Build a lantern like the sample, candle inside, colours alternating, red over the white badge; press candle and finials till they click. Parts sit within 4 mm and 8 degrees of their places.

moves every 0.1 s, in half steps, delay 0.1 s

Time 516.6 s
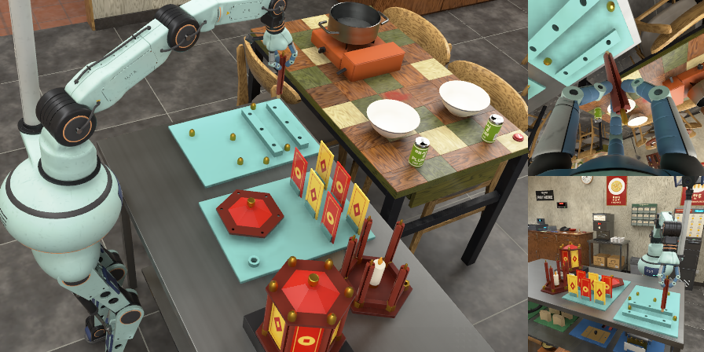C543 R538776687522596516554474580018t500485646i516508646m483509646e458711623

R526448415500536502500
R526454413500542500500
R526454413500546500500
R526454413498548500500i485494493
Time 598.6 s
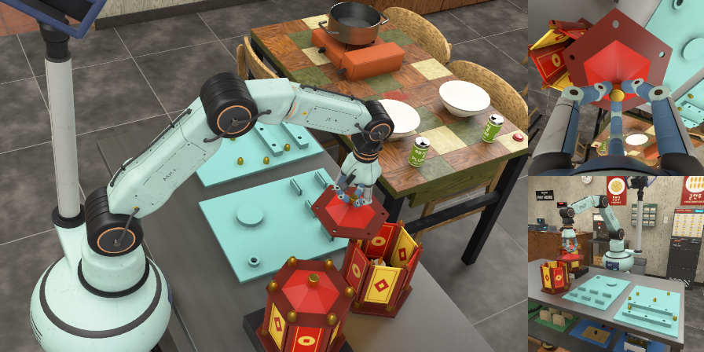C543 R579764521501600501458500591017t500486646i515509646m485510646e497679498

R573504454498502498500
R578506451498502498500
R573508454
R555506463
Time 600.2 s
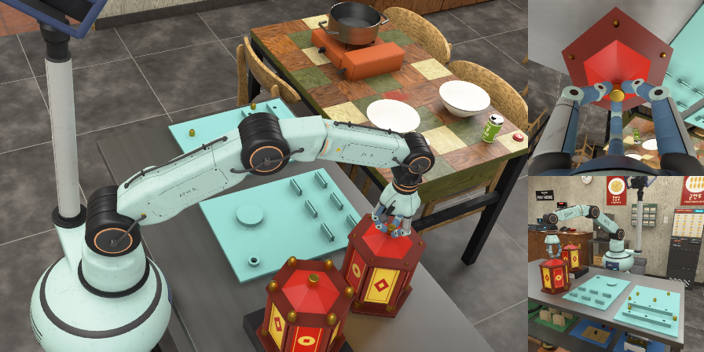C543 R602774506503600500460501592017t500486646i514509645m485510646e515699494

hold
hold
Rt500510495i487494493m514492492
R500498502t500501500i499500500m501500500
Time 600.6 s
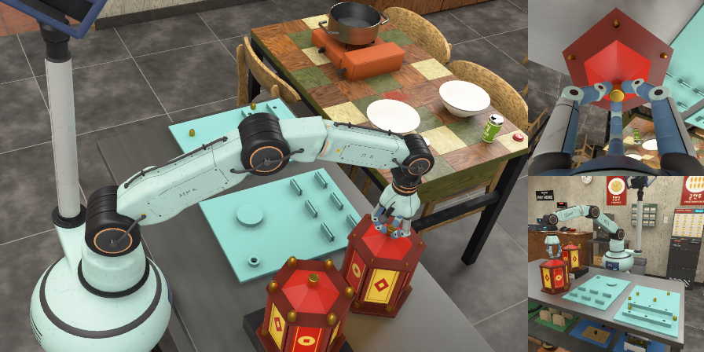C543 R602775506503600500460501592017t500486646i514509645m485510646e515699494

Rt500498500i502501500m498501500
R500500500t500496500i503502500m497502500
Rt500493500i504503500m496502500
Rt500492500i505503500m496502500
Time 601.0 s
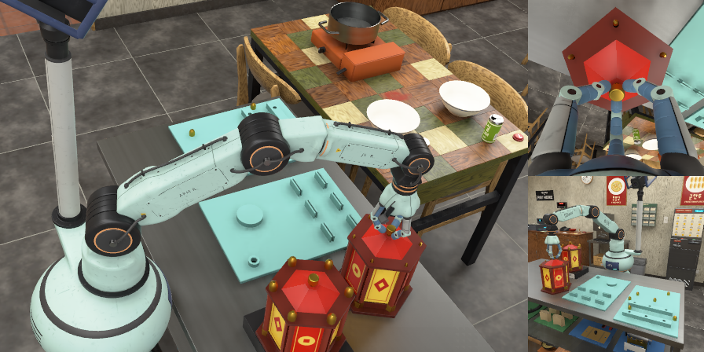C543 R602775506503600500460501592024t500482646i517511646m482511646e515699494

Ri503501500m498500500
R500496500t500494500i505502500m496502500
R500482500i504501501
R500462502
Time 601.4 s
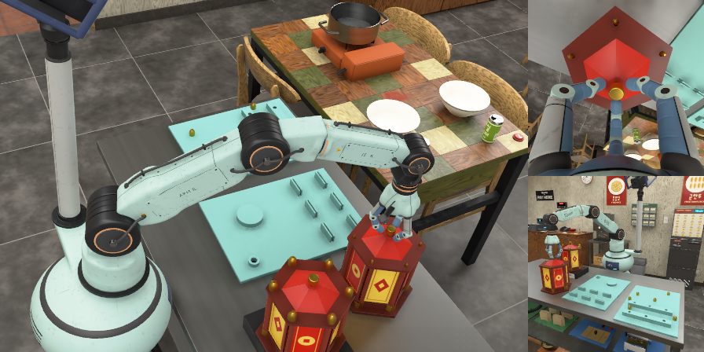C543 R602774506502600500460501592036t500473646i522513646m478513646e515699494

R497440506
R492428511m499500500
R483442527500502502500
R472472544500504502500
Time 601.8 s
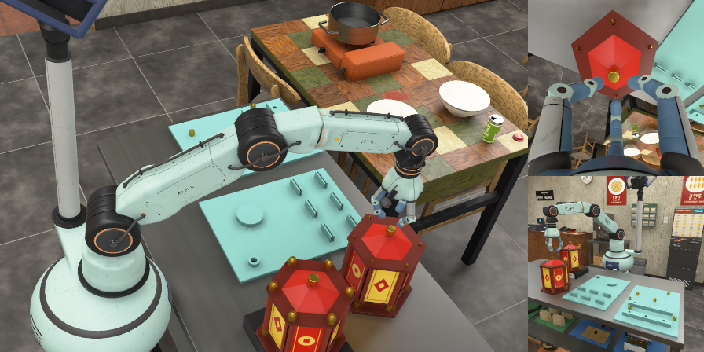C543 R601761508503600500460501592040t500472646i524514647m476514647e513696494

R462502562500504500500
R454526577500506500500
R449538582500508500500
R449542582500508502500
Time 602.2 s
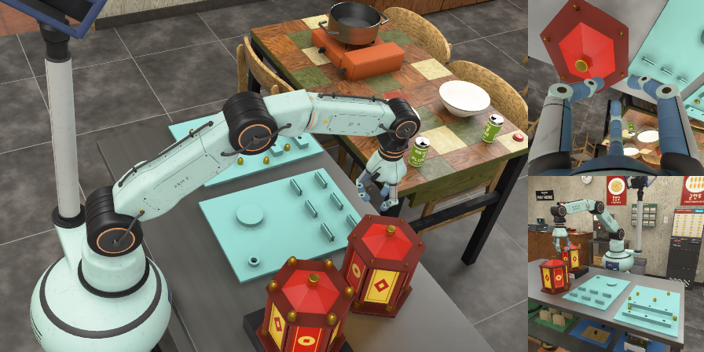C543 R592763523502600499464501593040t500472646i524513647m476514647e508690500

R451542583502510502500
R451542583502510500500
R448542584502510500500
R449542582500510500500
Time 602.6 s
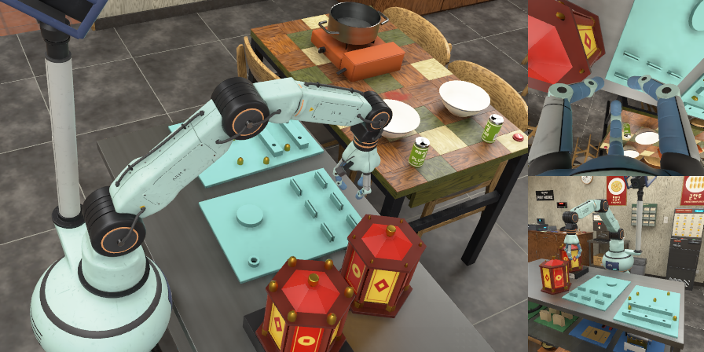C543 R581772541502600500471501596040t500472646i524513647m476514647e502687507

R451542581500512500500
R451542583502512500500
R451542583502512502500
R451542581502510502500
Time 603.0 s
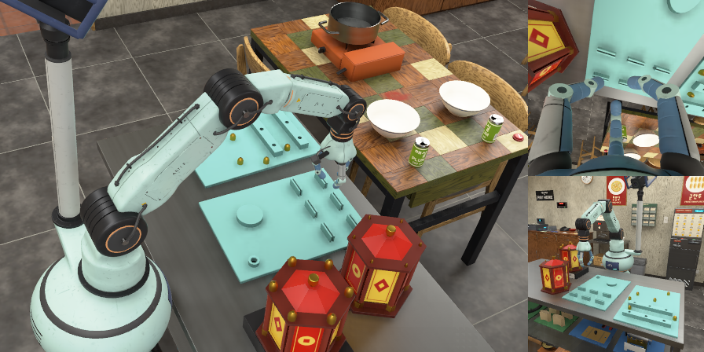C543 R569782560502600500480501598040t500472646i524513647m476514647e499688516

R449544582502510500500
R449542580502512500500
R451540581502512500500
R451542583500512500500
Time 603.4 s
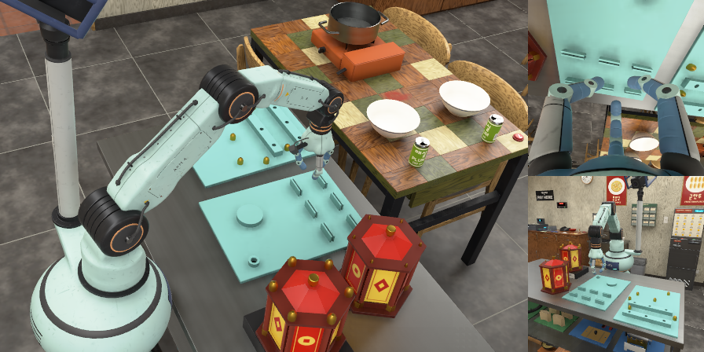C543 R558791578501600500488500599040t500472646i524513647m476514647e496692526

R451542581500510500500
R451544583502510500500
R451542581502510500500
R451542583502510500500
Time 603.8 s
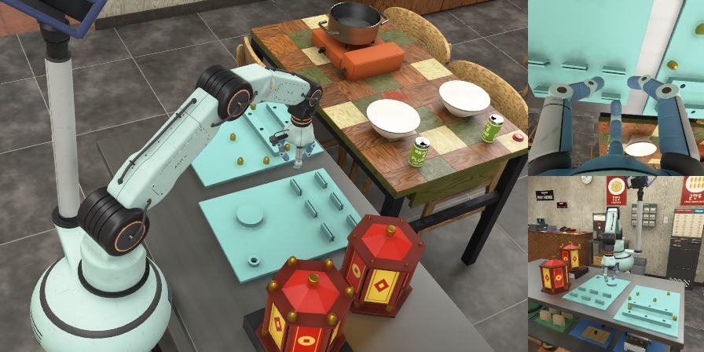C543 R547801596501600500497500600040t500472646i524513647m476514647e493699537

R451542583502508500500
R451544583502508500500
R454544577502506500500
R457544570502504500500
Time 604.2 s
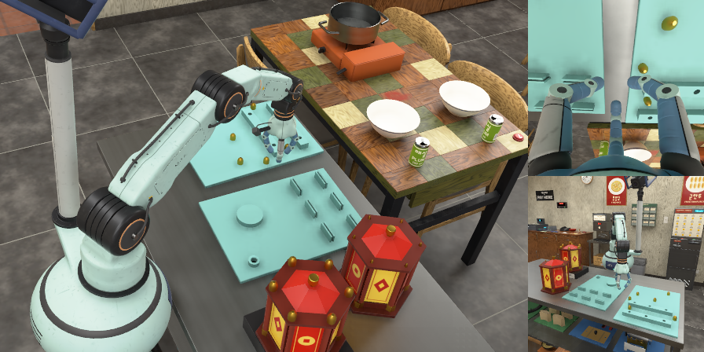C543 R536810614501600500503500600040t500472646i524513647m476514647e490710548

R471540550502504500500
R483534529
R492520513
hold
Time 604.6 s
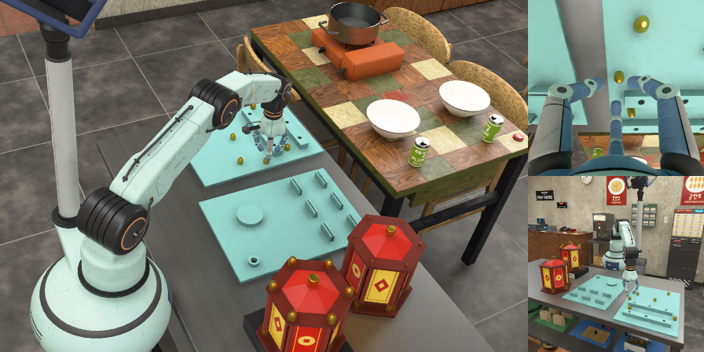C543 R530818624501600500505500600040t500472646i524513647m476514647e487721555

R500500500
hold
R500502500t500504500i495498500m504497500
R498516500500498500500
R496532501500496500500t500504500i495498500m504498500
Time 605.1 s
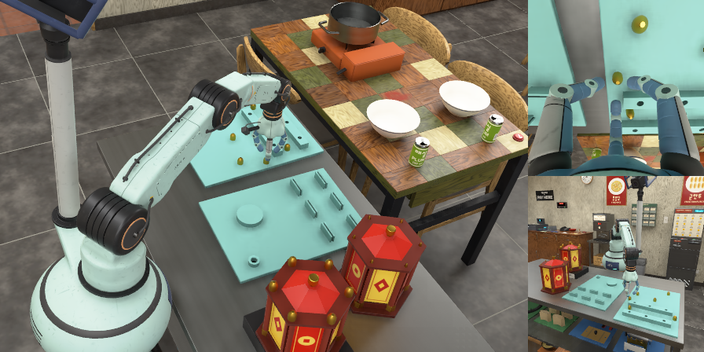C543 R530819624501600501505499600036t500474646i523513647m477513647e487722555

R498536502t500504500i495497500m505498500
R500528500t500504500i495497500m505498500
R500514500t500504500i495497500m504497500
Rt500504501i495497500m504497500
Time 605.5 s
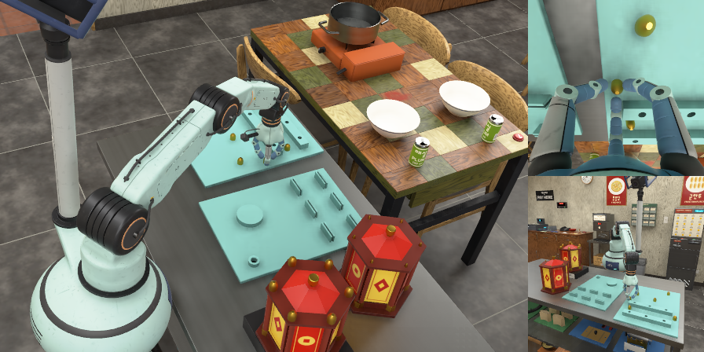C543 R529826624501600500504499600024t500479646i517510647m483510647e487726556

Rt500504501i495497500m504497500
Rt500505500i495497500m505498500
Rt500506500m505497500
R500502498i499500499m500500499
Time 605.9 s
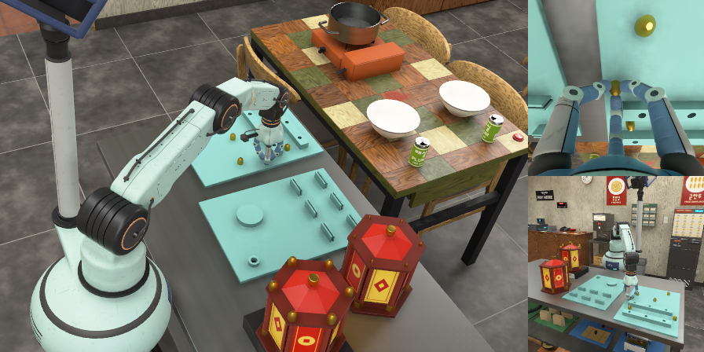C543 R529826624501600501504499600015t500484647i513507648m486508647e487726556

Rt500506497i491495495m508496496
R500502500t500510494i484491490m515492491
Rt500511493i482489489m517490490
Rt500509495i486491492m514492492
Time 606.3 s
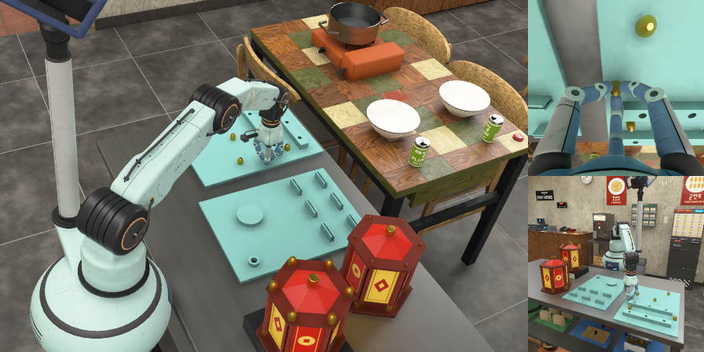C543 R529826624501600501504499600012t500486647i511507647m487507647e487726556

R500498500
R500482500
R500458500i487492493
R501432496
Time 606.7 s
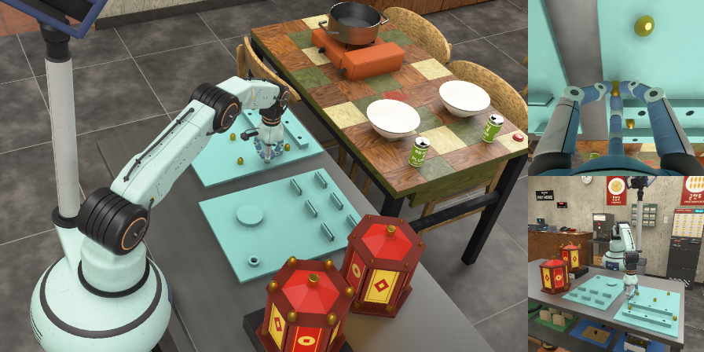C543 R529823624501600501504499600012t500485646i511506647m487507647e487725556

R506416489
R517420471500498500500
R531436449
R543452428
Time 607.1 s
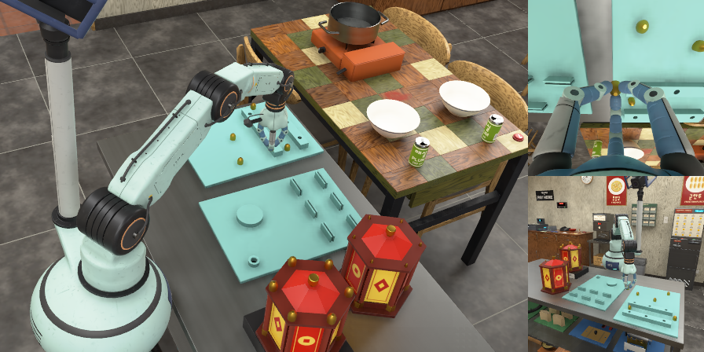C543 R532806619501600501503499600012t500485646i511507647m487507646e486713552

R552460416498498500500
R553464410
R553464410500498500500t500511495i485492491m515493492
R554464412500496500500t500510495i486492491
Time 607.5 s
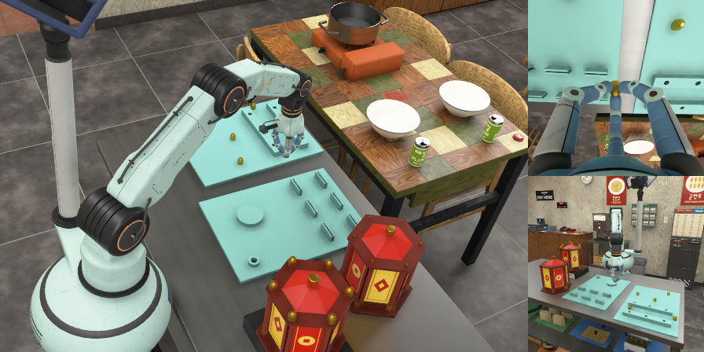C543 R543798601501600501502499600012t500485646i511507647m487507646e490701541

R554466412498496500500t500509496i487492492m514494493
R552466412498496500500
R552466414498496500500
R552464412498496500500t500510495i486492492m515493492
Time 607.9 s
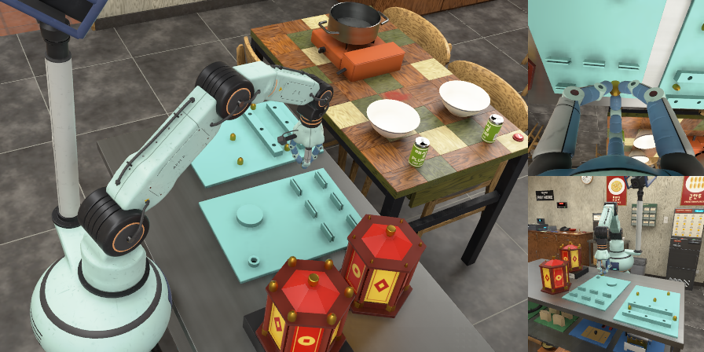C543 R555790582501600501498499600012t500485646i511506647m487507647e494692529

R552464412i485492491m516493491
R552466412498496500500
R554466412t500511495
R554464412500496500500i484491491
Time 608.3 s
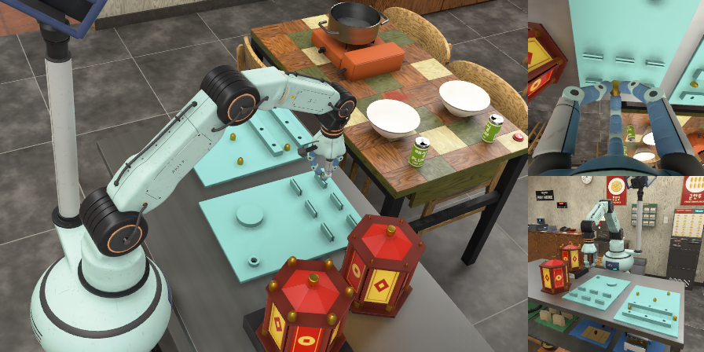C543 R567782562501600501495499600012t500485646i511507647m487507646e497688519

R552466412500496500500
R552464412498496500500
R554464412498496500500t500512494i483491490m517492490
R554466414500496498500
